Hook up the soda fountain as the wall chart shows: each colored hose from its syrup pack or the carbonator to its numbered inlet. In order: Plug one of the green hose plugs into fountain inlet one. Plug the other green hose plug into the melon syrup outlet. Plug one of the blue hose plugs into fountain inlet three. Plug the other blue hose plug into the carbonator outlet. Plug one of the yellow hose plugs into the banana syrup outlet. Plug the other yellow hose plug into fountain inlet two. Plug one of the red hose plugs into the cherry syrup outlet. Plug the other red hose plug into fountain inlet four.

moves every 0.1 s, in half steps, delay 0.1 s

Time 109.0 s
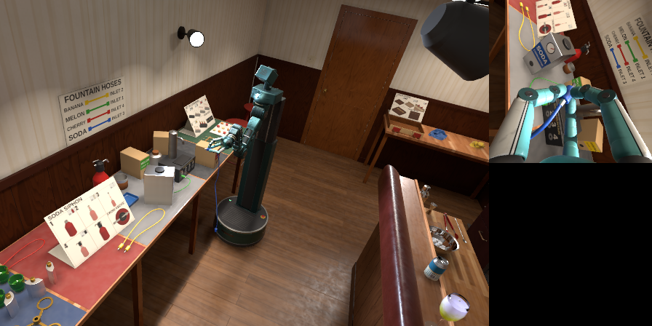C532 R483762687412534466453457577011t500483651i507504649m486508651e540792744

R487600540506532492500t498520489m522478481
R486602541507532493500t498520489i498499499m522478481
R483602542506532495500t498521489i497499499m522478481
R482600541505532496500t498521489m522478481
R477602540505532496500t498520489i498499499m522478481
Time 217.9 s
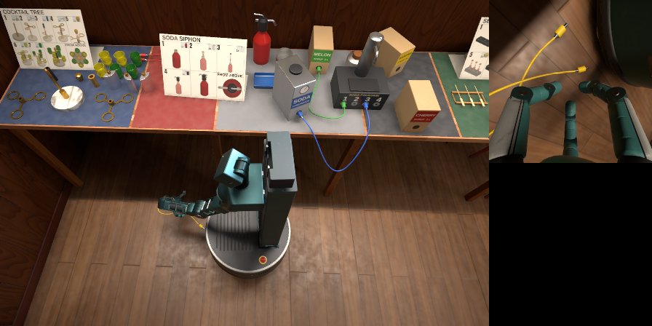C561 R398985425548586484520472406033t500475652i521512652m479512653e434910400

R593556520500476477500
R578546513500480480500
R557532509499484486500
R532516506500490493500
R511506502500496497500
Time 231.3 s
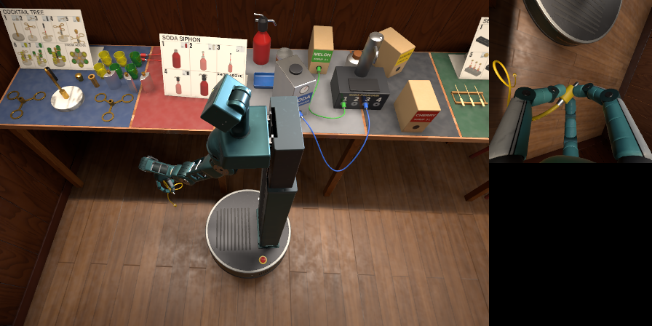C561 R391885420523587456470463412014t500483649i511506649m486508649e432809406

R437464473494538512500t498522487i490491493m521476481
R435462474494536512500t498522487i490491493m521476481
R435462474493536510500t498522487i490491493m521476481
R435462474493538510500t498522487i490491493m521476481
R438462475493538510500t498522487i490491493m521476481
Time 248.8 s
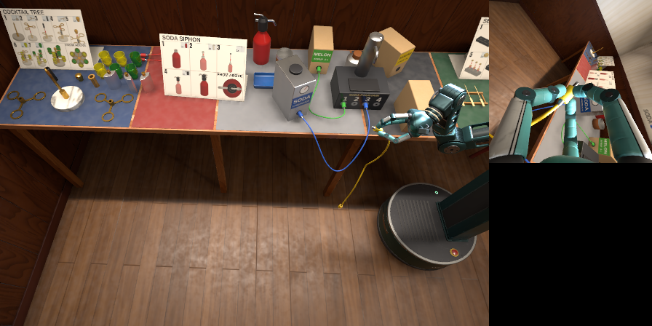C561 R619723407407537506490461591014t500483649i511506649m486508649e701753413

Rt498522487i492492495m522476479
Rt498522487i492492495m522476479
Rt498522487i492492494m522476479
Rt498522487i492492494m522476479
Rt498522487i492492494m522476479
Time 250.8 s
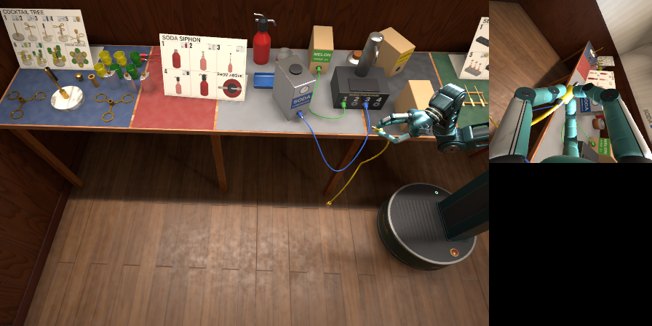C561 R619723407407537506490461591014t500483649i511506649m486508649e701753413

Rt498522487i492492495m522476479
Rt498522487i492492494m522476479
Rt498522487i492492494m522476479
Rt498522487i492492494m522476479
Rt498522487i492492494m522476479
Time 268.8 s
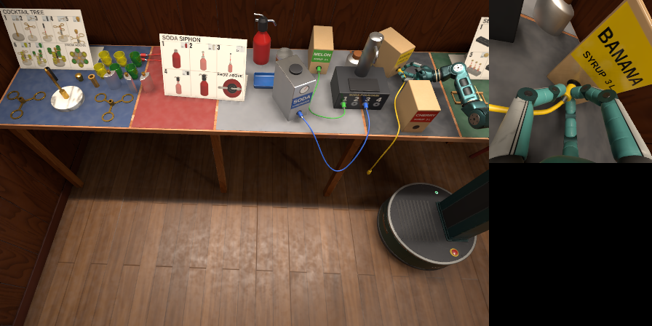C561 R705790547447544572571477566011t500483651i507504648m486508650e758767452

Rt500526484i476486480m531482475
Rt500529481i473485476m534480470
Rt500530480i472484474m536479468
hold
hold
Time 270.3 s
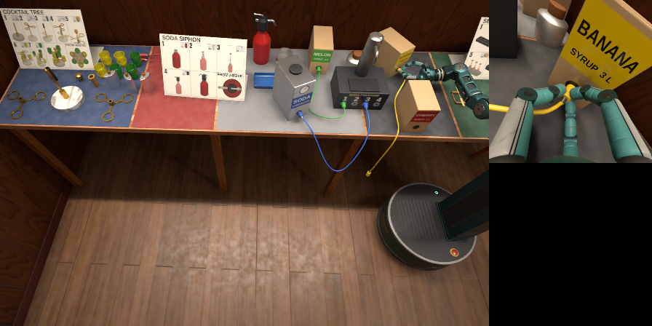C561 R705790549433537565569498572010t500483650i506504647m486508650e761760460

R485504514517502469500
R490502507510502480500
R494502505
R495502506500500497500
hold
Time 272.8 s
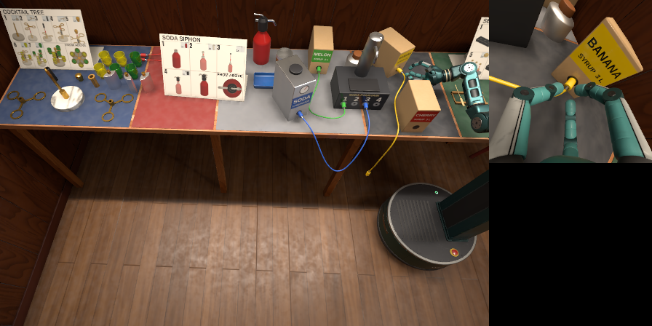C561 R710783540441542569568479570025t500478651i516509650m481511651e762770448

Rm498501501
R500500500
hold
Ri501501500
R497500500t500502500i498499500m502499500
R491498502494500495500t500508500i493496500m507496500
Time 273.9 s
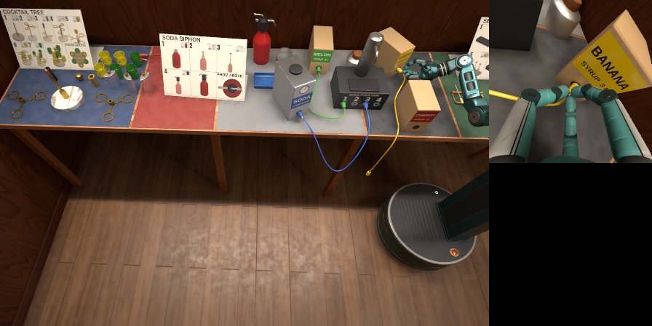C561 R704783541447557563568484572000t500491649i506504648m493504648e758765454

R470500510484504489500t500496503i505503504m495503504
R476500511488504491500t500502499i497498499m503499499
R480500510t500500501i500500501m500500501
R484500512t500498501i502501502m498501502
R486500511i503502502
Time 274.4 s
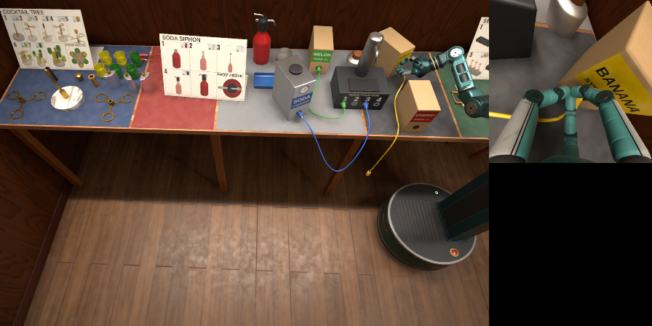C561 R697783544453567558569487571002t500490651i508504651m492505651e752758461

R484500512
R485500514
R481500517
R476502518i507504503
R473504521i510506504
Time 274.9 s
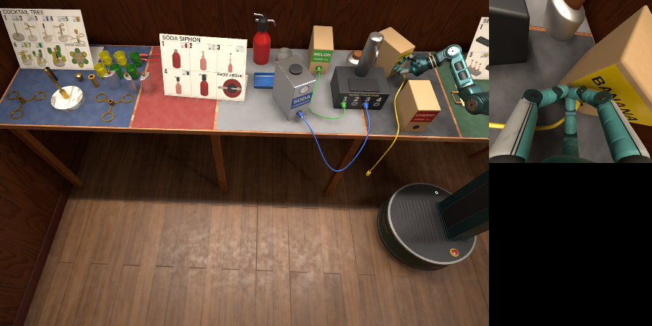C561 R695783547453566558569487571002t500487652i502501649m489506653e750755463

R473506523i513508506
R475506527i516509507
R480506523i518510509
R487506520497500500500i520511509
R495502514497500500500i519511508
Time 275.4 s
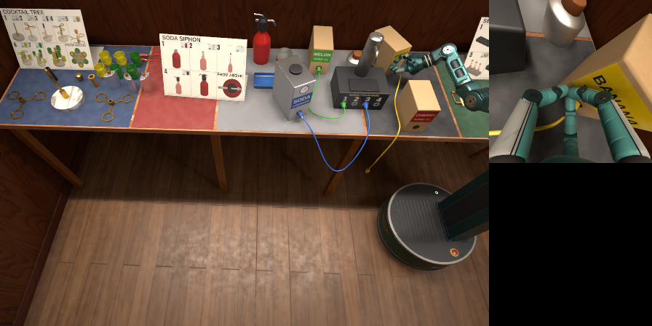C561 R690783549453566558569487571004t500487652i505503650m489506653e748751465

Ri518510507
Ri517510506
Ri517510505
hold
hold
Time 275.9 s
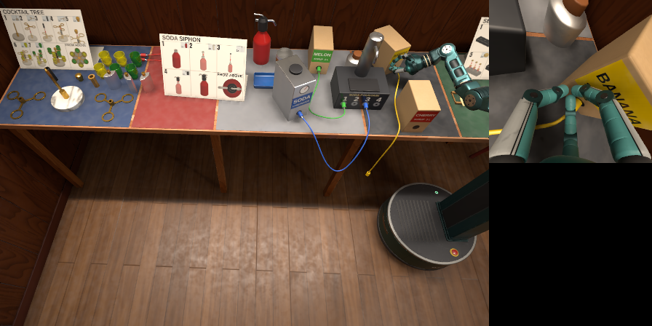C561 R690784549453567557569487572007t500487652i509505652m489506653e748750466

hold
hold
Ri517510505
hold
Ri517510506
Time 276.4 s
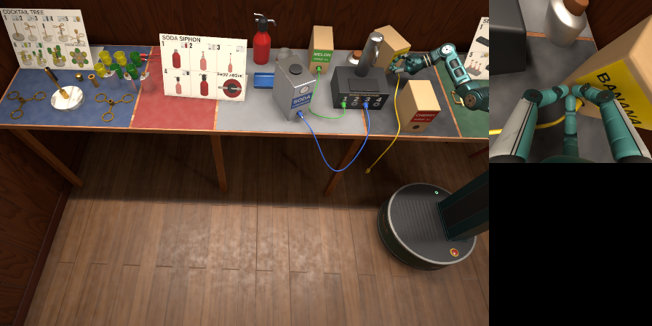C561 R690784549453567557569487572007t500487652i509505652m489506653e748750466

R499496516
R493496518i518510506
R487496520
R483496521
R481498522
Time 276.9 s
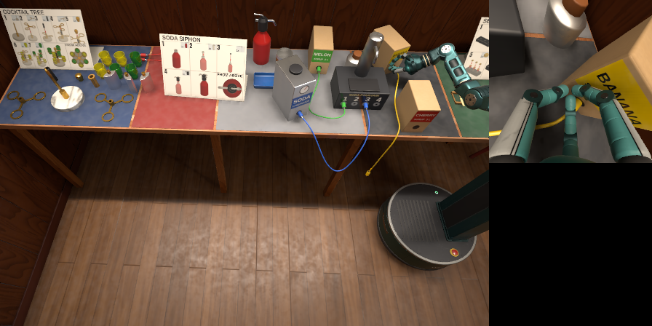C561 R689784549453567557569487571007t500487652i509505653m489506653e747749466

R480498523
R480498520
R488498514i519511505
R498494507t500497500i522513504m497502499
R510482497i522513504
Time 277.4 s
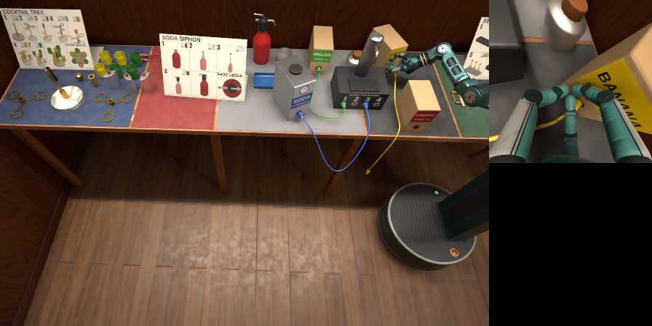C561 R686784551453567558569487571008t500487652i511506653m489506653e745747468

R517472489t500497500i521512504m497502500
R515478493
Ri511506502
Ri506503501
Ri503502501
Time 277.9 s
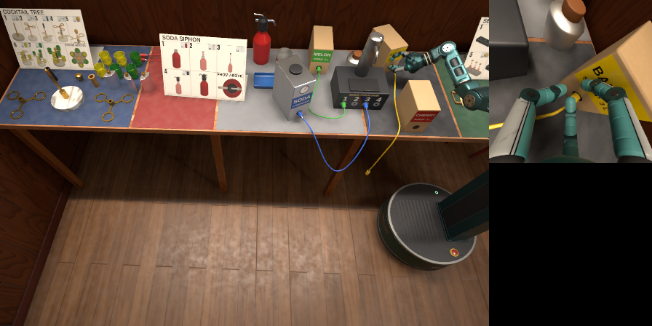C561 R689781548453567557569487571024t500484652i525514655m486508652e747750466

Ri501501501
R500494500t500495500i504502500m496503500
R502474489504498499500t500489500i508505499m491505500
R499450473508492497500t500489500i510505498m490506500
R488432451515486493500i502501498
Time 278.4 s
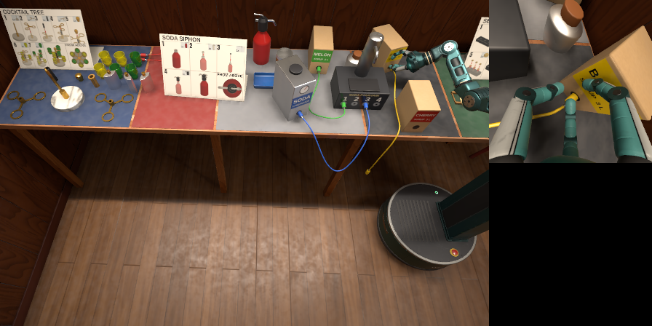C561 R689778548453566558569486571031t500479652i527515655m483510652e747751465

R474424437524482492500i496497499
R464432429528478491500i494496499
R457440430530478490500
R454450430532480489500
R453458425533482490500
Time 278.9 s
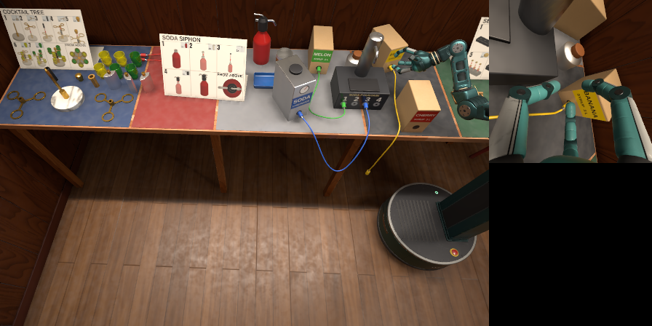C561 R681759531447556564553463576041t500472652i526515652m476514652e743757458

R451464419533482490500i499499500
R449470416533484490500
R448478412534484489500
R449486410534486489500
R454494410533486487500
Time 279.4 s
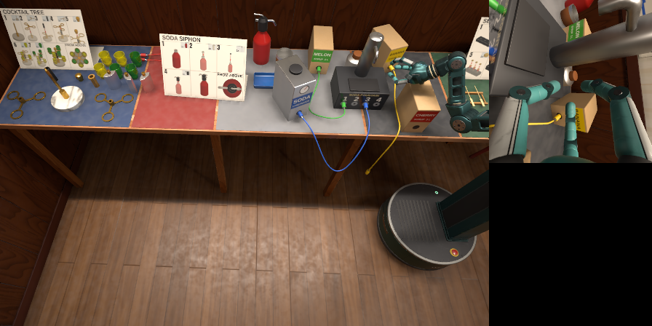C561 R667751509442541570537436568040t500472652i524514652m476514653e734764446

R456500410532484486500
R462508414531484484500
R467512417529484483500
R472516421528484481500
R476520425528484481500
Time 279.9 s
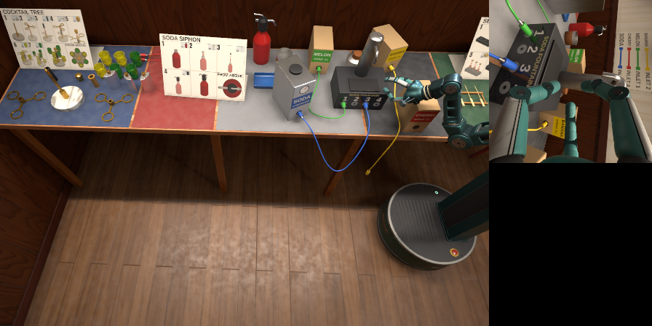C561 R657752486436529572518415550040t500472652i524514652m476514652e730770430

R481526429527484479500
R485526431526482478500
R489528436526482478500
R491530439525484476500
R494534442525484476500
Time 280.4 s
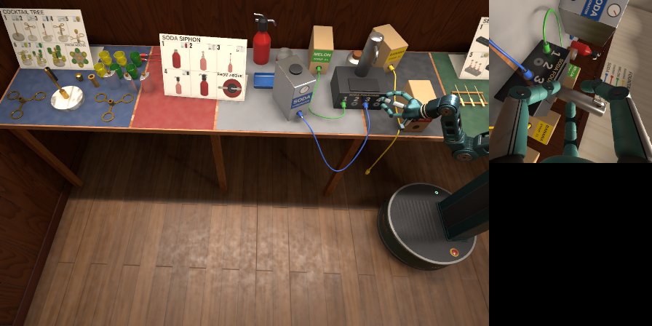C561 R652758468431525568493404528040t500472652i524514652m476514652e731775417

R495534444525482476500
R499536446523482475500
R501536449523484475500
R502538453522484473500
R502540456522484473500
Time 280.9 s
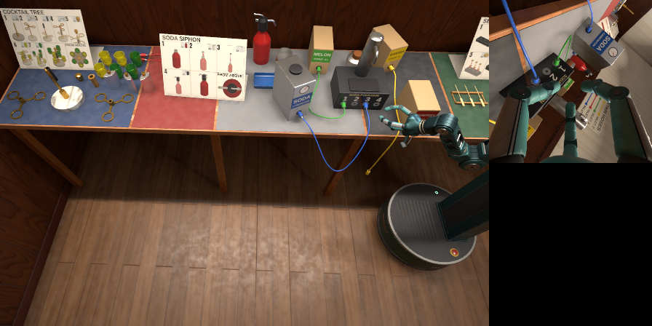C561 R651768453427527562469405504040t500472652i524514652m476514652e736779408

R504540459522484473500
R508540461519484473500
R509540463519484473500
R511540464519484473500
R510540467518484471500
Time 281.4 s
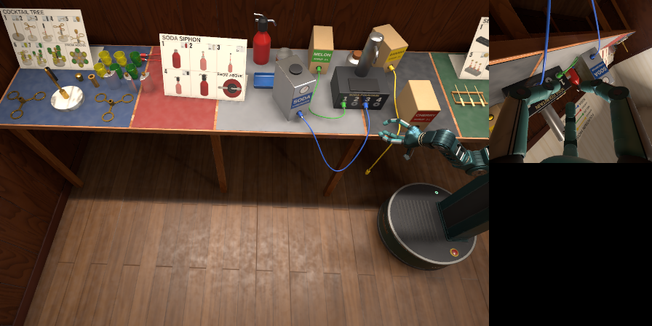C561 R653779443425534557447417480040t500472652i524514652m476514652e741781402

R513542470517484469500
R514544472518482471500
R516544475518482471500
R517542477517482469500
R519544478516482468500
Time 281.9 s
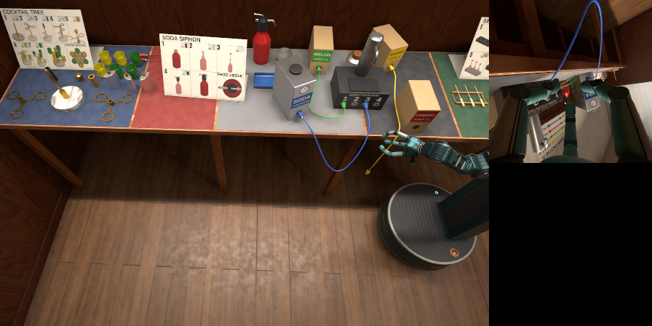C561 R657790435427545552432439459040t500472652i524514652m476514653e746782400

R520544480514484469500
R522544483514484469500
R525544486514482469500
R526544488514482469500
R528544491514482469500
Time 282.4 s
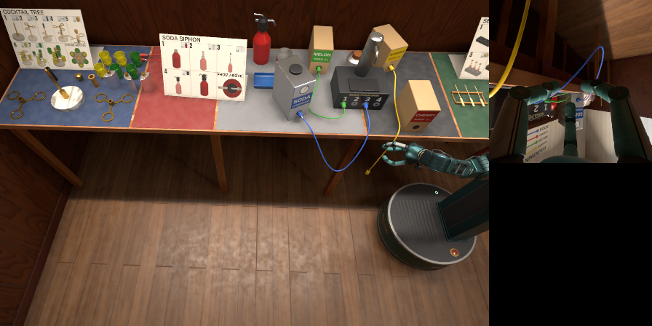C561 R663802430434559548427466441040t500472652i524514652m476514652e750783398

R530544493513484467500
R532546496513484467500
R534546499511484469500
R536548501510484467500
R537548502510484467500
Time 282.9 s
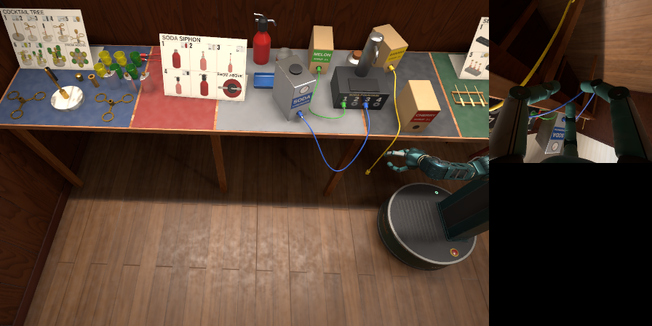C561 R671815429446571546431495427040t500472652i524514652m476514652e754784398

R538550504510484467500
R538556506509486466500
R538566511509486466500
R537572515509488468500
R525568513506490475500
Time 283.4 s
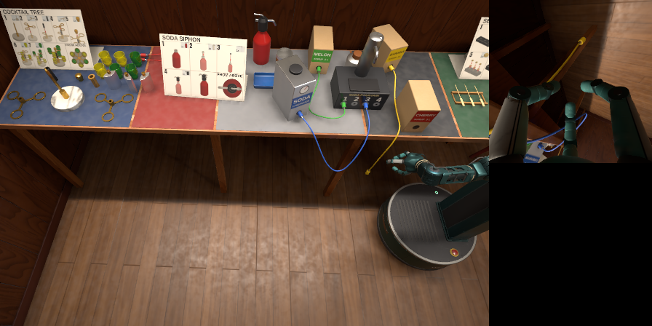C561 R682830431464581546445521419040t500472652i524514652m476514652e758784399

R511554512503494485500
R503532508
hold
R500500500
hold
hold
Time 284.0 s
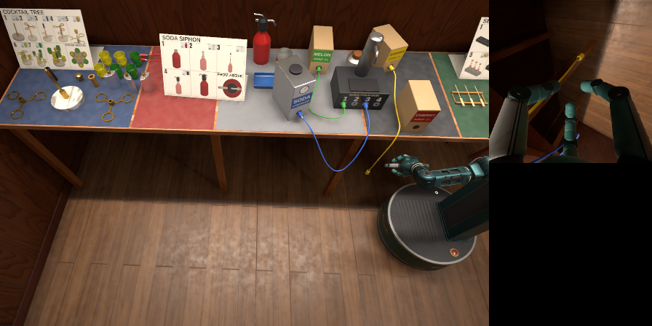C561 R685840433470583547450528418040t500472652i524514652m476514652e757784399

R500508500e500508500
R500522500e500522500
R500534500e500536500
R500546500e500542500
R500554500e497542500
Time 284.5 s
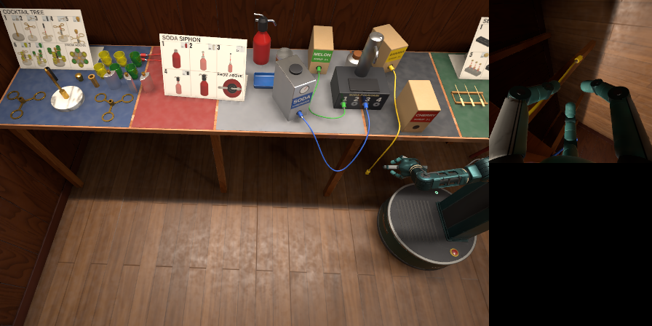C561 R685845433470583547450528418040t500472652i524514652m476514652e757788399

R500552500e497542500
R500542500e500542500
R500540500e500542500
R500540500e500542500
R500540500e500542500
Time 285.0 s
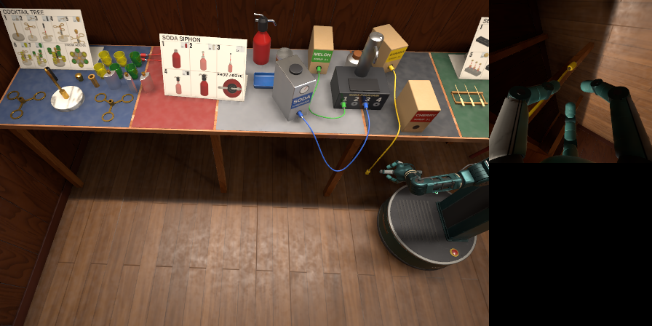C561 R685858433470583547450528418040t500472652i524514652m476514653e757799399

R500542500e500542500
R500540500e500542500
R500540500e500542500
R500542500e500542500
R500538500e500542500
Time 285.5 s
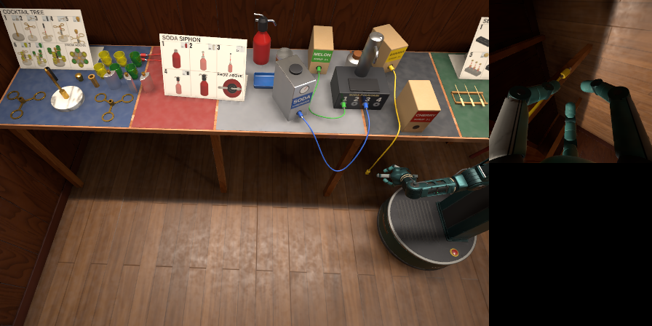C561 R685869433470583547450528418040t500472652i524514652m476514652e757810399

R500526500e503540500
R500512500e503524500
hold
hold
hold
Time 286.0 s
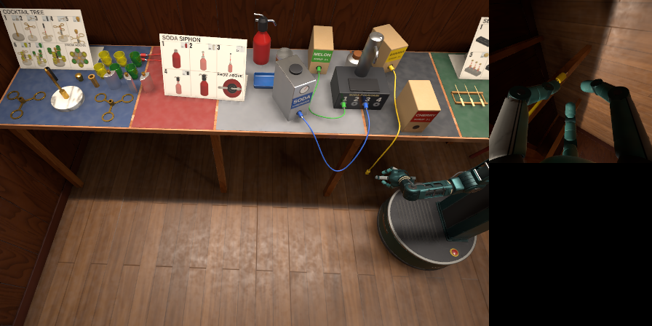C561 R685874433470583547450528418040t500472652i524514652m476514652e758818399

hold
R495506506
R488512514
R483510523
R481502527
R487500520
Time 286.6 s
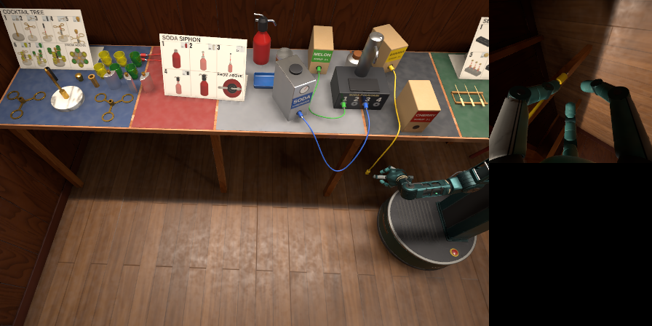C561 R682875436470583547450528418040t500472652i524514652m476514652e755817399

hold
hold
hold
R494522512497500502500
R488546524492500503500
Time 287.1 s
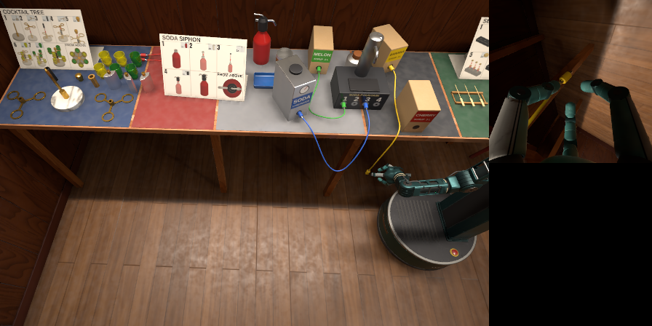C561 R681876438470583547450528418040t500472652i524514652m476514652e754817399

R486558531491500504500
R487554530491500504500
R485534529
R485512527
R486500521
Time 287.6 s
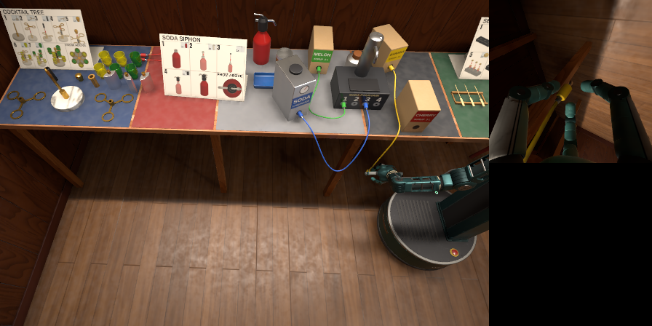C561 R677887446467585541449521416040t500472652i524514652m476514652e748816402

R489500516
R493500510
hold
hold
Rt500503500i498499500m502499500
Rt500508500i493496500m507496500
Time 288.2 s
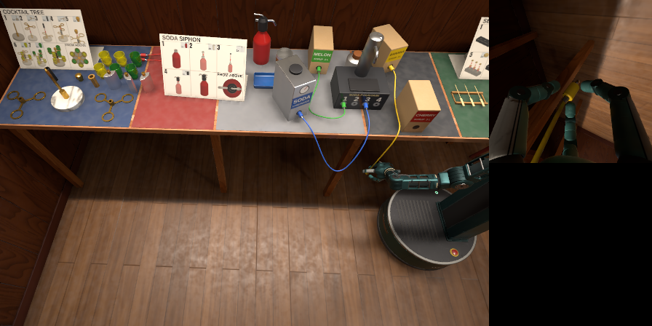C561 R675888449467585541449521416040t500472652i524514652m476514652e745815403

Rt500505500i494497500m504497500
Rt500505500m505497500
Rt500501500i499500500m501499500
Rt500509497i489494495m512493495
Rt500502500i498499500m502499500
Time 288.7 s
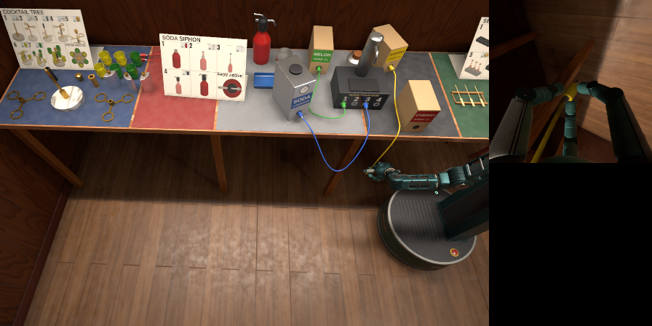C561 R675888449467585541449521416025t500479652i518511652m482511652e745815403

Rt500506498i493496497m508496497
Rt500513493i485491491m517490490
Rt500519490i479488486m523487484
Rt500520489i478487485m524486483
Rt500528481i469482473m533481471
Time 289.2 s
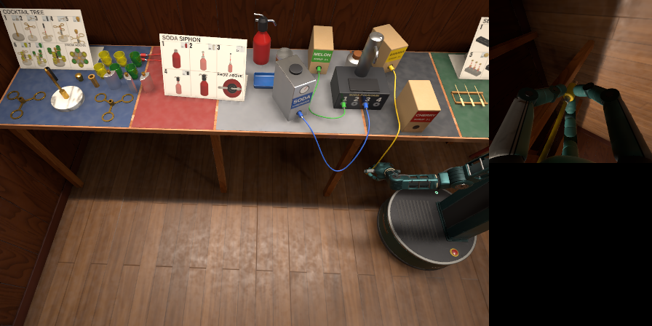C561 R675888449467585541449521416014t500484651i512507650m487508650e745815403

Rt500529480i468481471m534480469
Rt500529480
Ri468481471m534480470
hold
hold
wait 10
